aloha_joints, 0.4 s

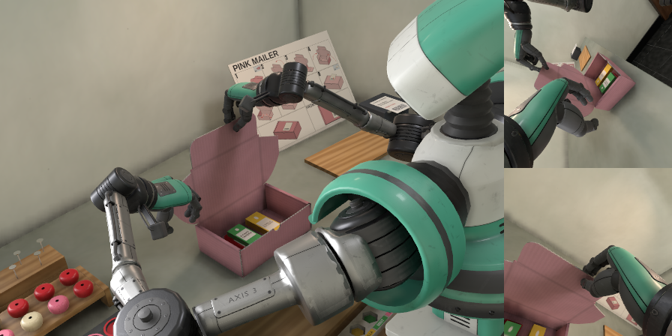R joints 62 16 -46 106 8 -91 48, 588 -26 277, 42 1 -91, 91 0 42, 0, tips 15 39 124, 23 53 126, 6 53 125, -10 40 62, -21 39 56. L joints 64 64 -56 96 117 -63 -82, 518 207 167, 35 -20 -92, 11 98 -17, 36, tips 15 -21 124, 24 -72 125, 6 -73 125, -10 -40 66, -21 -39 59. Torso joints 281. Base. Camera -283 690 808, 65 -57 -50, -69 -72 -9
[1.123, 1.115, -0.978, 1.678, 2.043, -1.104, -1.427, 0.37, 0.015, -0.021, 0.124, 0.024, -0.072, 0.125, 0.006, -0.073, 0.125, -0.010, -0.040, 0.066, -0.021, -0.039, 0.059, 1.084, 0.284, -0.799, 1.855, 0.144, -1.592, 0.841, 0.00, 0.015, 0.039, 0.124, 0.023, 0.053, 0.126, 0.006, 0.053, 0.125, -0.010, 0.040, 0.062, -0.021, 0.039, 0.056, 0.281, 0.000, 0.000, 0.000]

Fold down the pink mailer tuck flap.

[1.123, 1.116, -0.978, 1.679, 2.043, -1.103, -1.427, 0.38, 0.015, -0.022, 0.124, 0.024, -0.072, 0.125, 0.006, -0.073, 0.125, -0.010, -0.040, 0.066, -0.021, -0.039, 0.059, 1.064, 0.302, -0.813, 1.895, 0.106, -1.577, 0.860, 0.00, 0.016, 0.050, 0.119, 0.022, 0.046, 0.123, 0.006, 0.047, 0.122, -0.010, 0.041, 0.058, -0.021, 0.040, 0.053, 0.281, 0.000, 0.000, 0.000]
